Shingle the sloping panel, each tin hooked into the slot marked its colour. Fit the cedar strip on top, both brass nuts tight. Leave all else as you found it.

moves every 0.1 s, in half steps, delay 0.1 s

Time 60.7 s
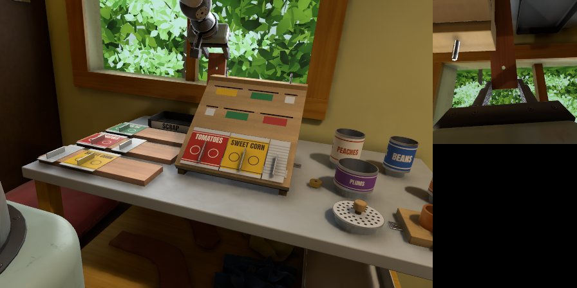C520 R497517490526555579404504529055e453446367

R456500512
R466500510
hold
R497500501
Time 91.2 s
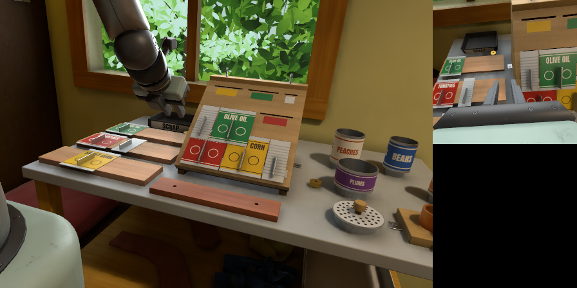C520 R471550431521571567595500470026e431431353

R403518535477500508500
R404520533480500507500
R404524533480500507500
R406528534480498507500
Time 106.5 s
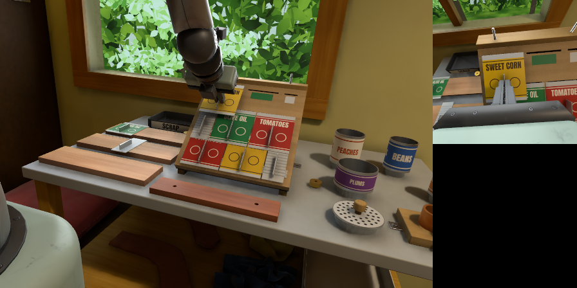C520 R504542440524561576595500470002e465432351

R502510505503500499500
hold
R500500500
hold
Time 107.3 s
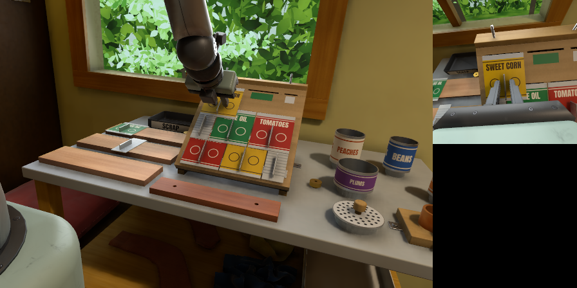C520 R504543441525559577595500469020e465433352

R498498499
R497488492
R492478484498500499506
R478470484497500501500
R461470495495500502500
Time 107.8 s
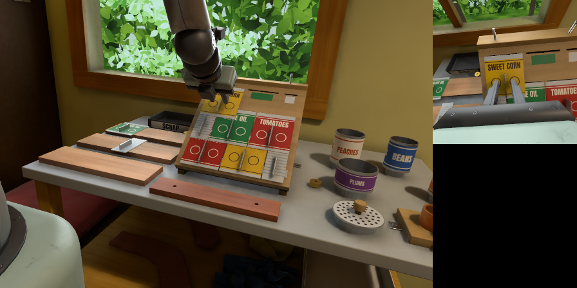C520 R502539439524560576595500469026e463429348

R438484518488500504500
R420500540483500504500
R413514553482500506500
R412524554482500506500
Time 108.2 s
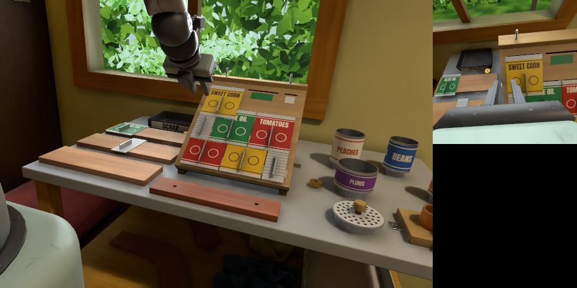C520 R486538446522569569595500469026e452429350

R415528553482500506500
R413532553482500506500
R416532551484500506500
R413532553484500506500
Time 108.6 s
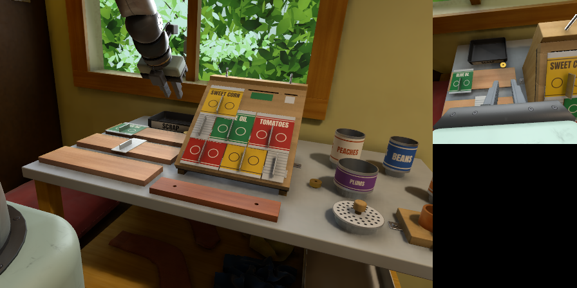C520 R466545457519578560595500469026e439437359

R416534551482500506500
R414534551483500504500
R416536551483500504500
R416540551484500506500
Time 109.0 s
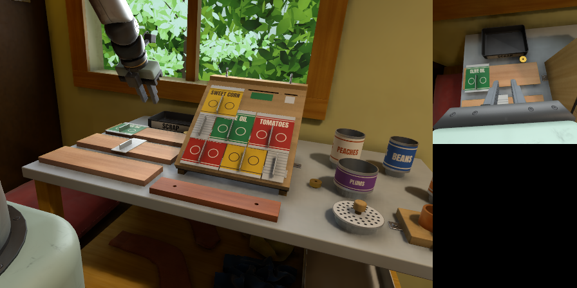C520 R447553468516586549595500469026e428449367

R421546549484500506500
R422550546485498505500
R434552538488498504500
R454552528492500503500
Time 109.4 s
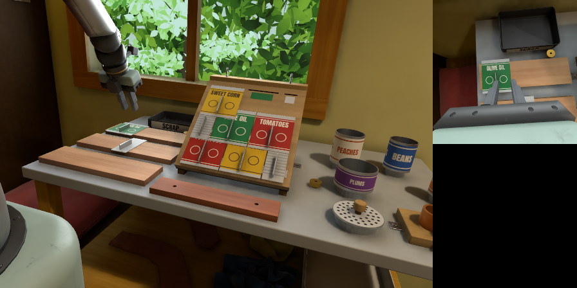C520 R431563478513592538595499470026e423467376

R475542518497500503500
R491530507
R499514502
hold
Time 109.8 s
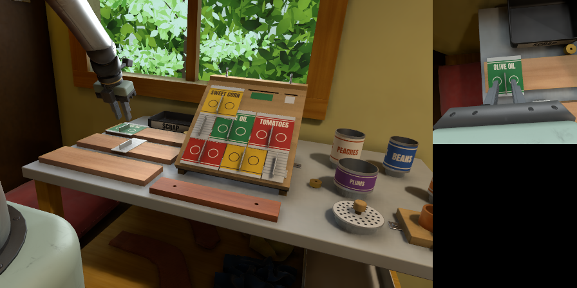C520 R428570480512592537595500470026e422475378

hold
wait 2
R502506501
R503516503
R503528503
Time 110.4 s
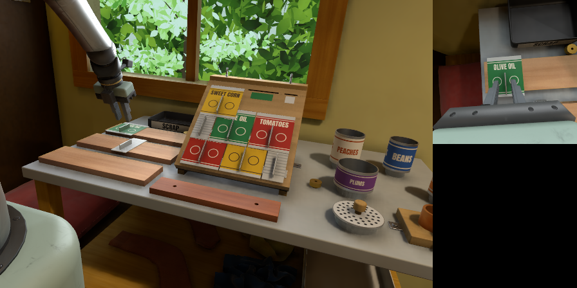C520 R428571480512592537595500470026e423476379

R503532503
R502526501
R500516500500502500500
hold
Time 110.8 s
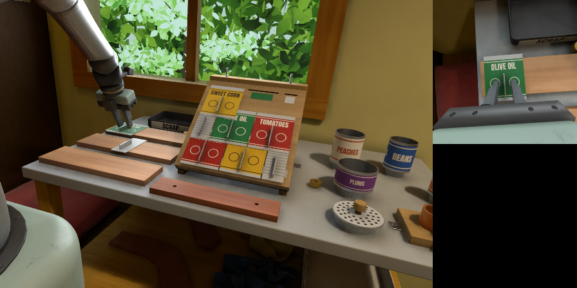C520 R428577481512592537595500470026e423480380

hold
hold
R500500500500500500474
hold
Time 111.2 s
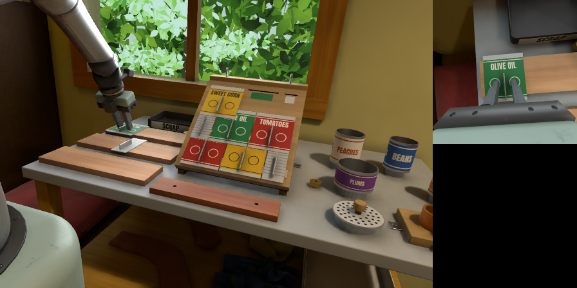C520 R428578481512592537595500469018e423480380

hold
hold
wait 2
R502484501
R503464499
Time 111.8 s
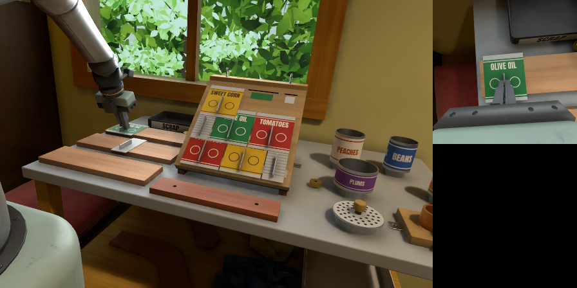C520 R428577481512592536595500469002e423479380

R514440486503500499500
R528426470507500499500
R545424454510500496500
R557432441513500495500
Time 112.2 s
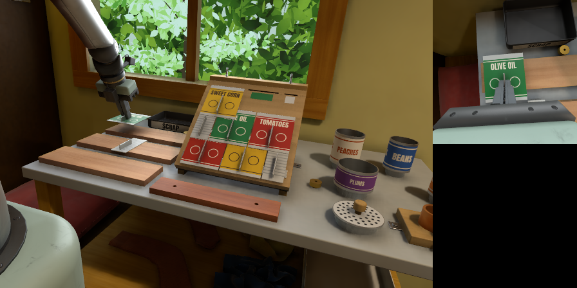C520 R433564477513591540595500469002e423462374

R561438437515500495500
R563438433515500495500
R565440434513500495500
R564440436513500495500
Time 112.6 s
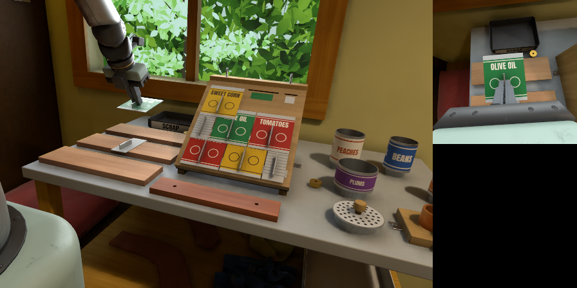C520 R446550463516585551595501469002e427441361

R567444437515500495500
R574448438515500495500
R580458443515500495500
R589468448516500494500
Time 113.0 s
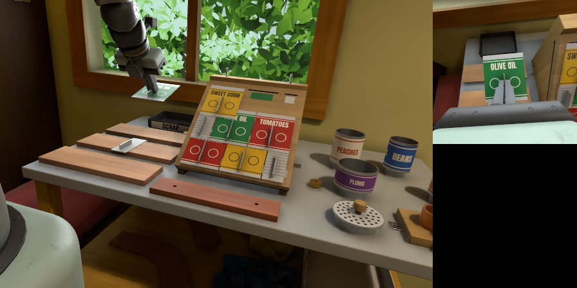C520 R462538449519578560595501470002e437428349

R596480456516500494500
R600490462513500495500
R603498465512500496500
R604500468514500497500e574498488
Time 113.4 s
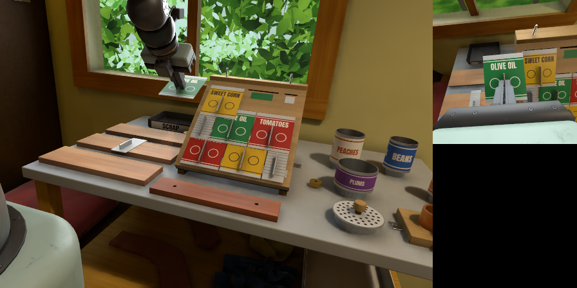C520 R483534440522570568595500470002e453424344

R604500468515500495500e569504490
R604502470515500495500
R606502469515502495500
R604506470515500495500
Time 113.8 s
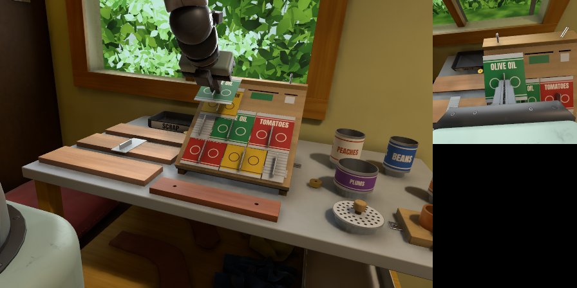C520 R507534433524561575595500470002e468425342

R591512479512500496500
R577520491510500498500
R546522504505500498500
R520520510
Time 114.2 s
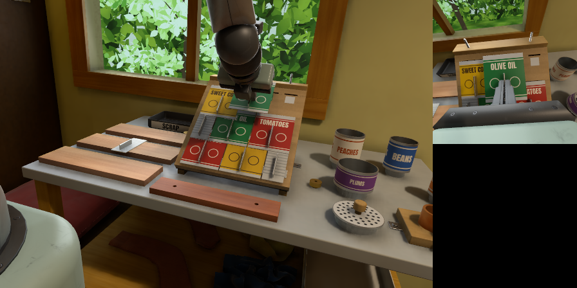C520 R525537429525554580595501470002e480431343

R505510509
R501504503
hold
hold
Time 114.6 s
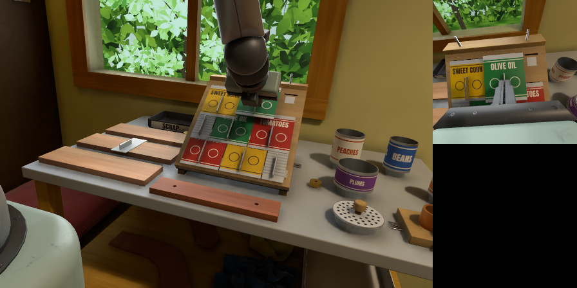C520 R526539431525554580595501470002e481432344

R500504504501500498500
R501508507
R501510507
R501510507
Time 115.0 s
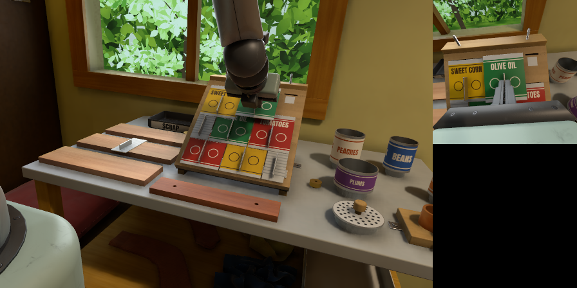C520 R527541432526553581595500470002e481434346

R503514508503500499500
R502516510504500500500
hold
R501502503
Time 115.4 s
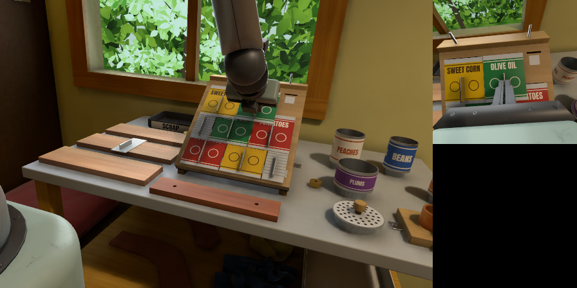C520 R527544434526552582595500470002e482436348

R500500500
hold
R500500500500500500518
hold
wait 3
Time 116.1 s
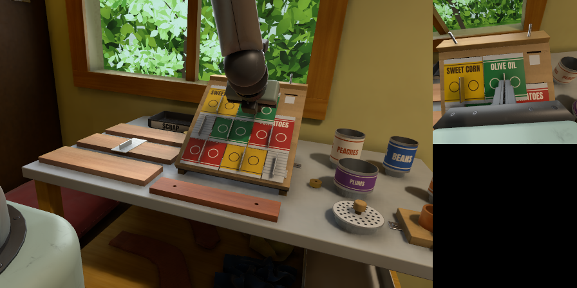C520 R527544434526552582595500470002e482437348

hold
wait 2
R501498498
R497488492
R492478484498500499506
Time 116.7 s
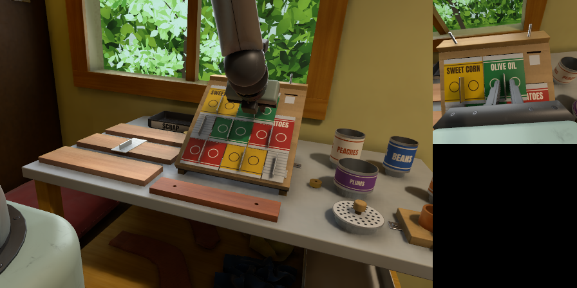C520 R527543433526552582595500470020e482436347

R472476478496500500500
R452478480492500503500
R425494488485500505500
R406508496480500507500
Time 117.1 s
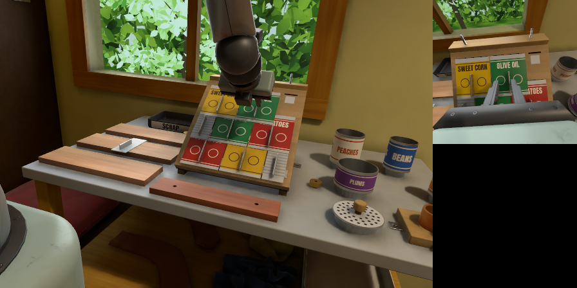C520 R519538429525556579595500470026e474429343

R397518503479500509500
R398522505480500507500
R397526507478500506500
R398526510477500508500
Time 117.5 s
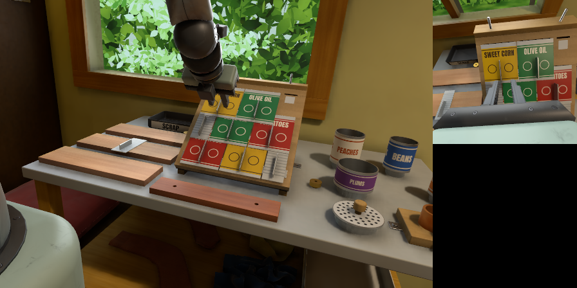C520 R497542429522569569595500470026e460426345

R401528513477500508500
R402532516478500506500
R403536520478500506500
R408536524480500507500
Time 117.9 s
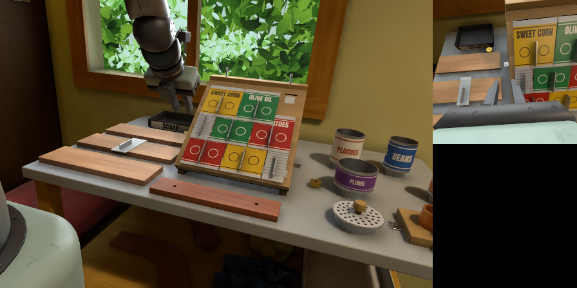C520 R475549432518580557595500470026e446428350

R410540529480500507500
R408542529480500507500
R410544529480500507500
R414544529480500507500
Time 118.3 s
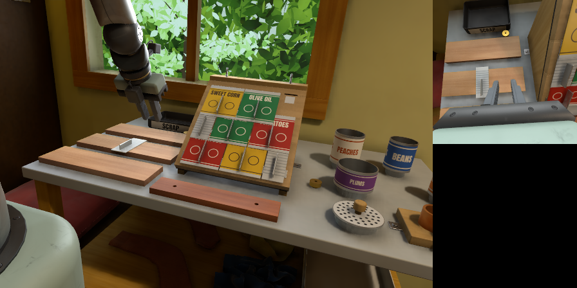C520 R455558438514589543595500470026e433436358

R427546524482500506500
R446544516487500505500
R470536509492500503500
R487526505
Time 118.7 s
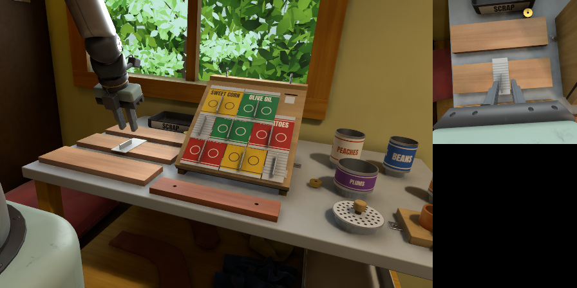C520 R440568443510594532595500469026e428445365

R495514502
R500504500
hold
hold
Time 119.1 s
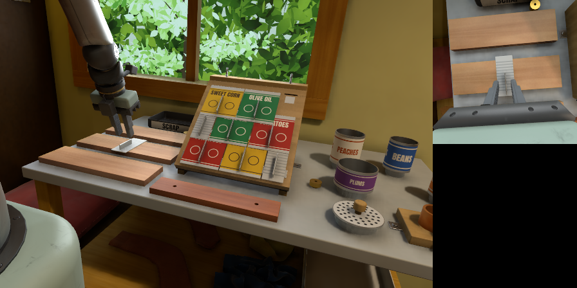C520 R440570443510594532595500469026e427446365

hold
R502508501
R502516501
R503526503
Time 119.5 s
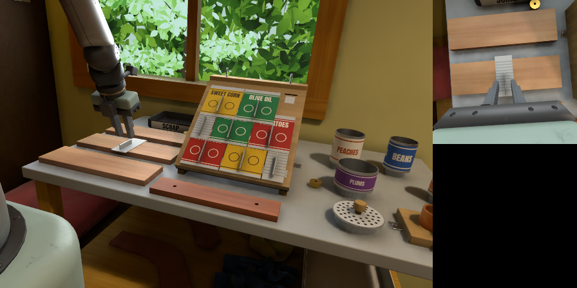C520 R440572443510594532595500469026e428448366

R503532503
R502526501
R500516500
R500506500
